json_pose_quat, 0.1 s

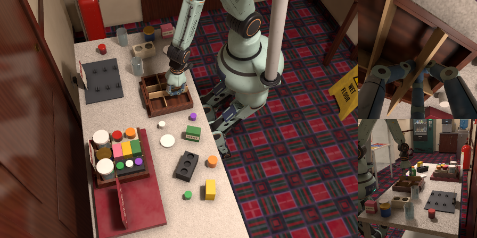R 316 131 61, 9 -2 -100, -3 100 -2, 0, tips 0 -11 147, 6 4 146, -5 4 147. Base. Camera 502 1058 1260, -12 -54 -83, -97 23 0
{"arm": {"position": [0.316, 0.131, 0.061], "rotation": [0.046, -0.013, 0.999, -0.011], "gripper": 0.000, "thumb": [0.000, -0.011, 0.147], "index": [0.006, 0.004, 0.146], "middle": [-0.005, 0.004, 0.147]}, "base": [0.000, 0.000, 0.000]}

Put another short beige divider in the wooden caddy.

{"arm": {"position": [0.315, 0.130, 0.060], "rotation": [0.038, -0.013, 0.999, -0.011], "gripper": 0.010, "thumb": [0.000, 0.006, 0.137], "index": [-0.013, -0.008, 0.132], "middle": [0.016, -0.009, 0.131]}}
